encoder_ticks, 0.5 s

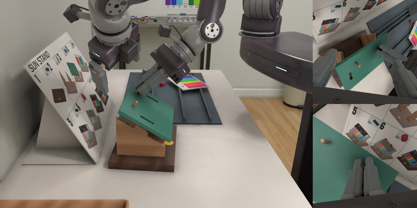R joints -35 38 9 119 -139 41 -37, 512 5 153, 78 2 -62, 29 -89 34, 6. L joints 4 55 18 32 -143 -89 -62, 587 95 231, -16 -61 -77, -75 -43 50, 94. Torso joints 716. Base. Camera 711 793 443, -27 -88 -38, -96 29 1
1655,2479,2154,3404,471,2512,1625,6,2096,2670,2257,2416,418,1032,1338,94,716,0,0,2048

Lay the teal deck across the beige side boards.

1659,2478,2156,3405,465,2512,1628,0,2096,2670,2257,2416,418,1031,1338,94,716,0,0,2048
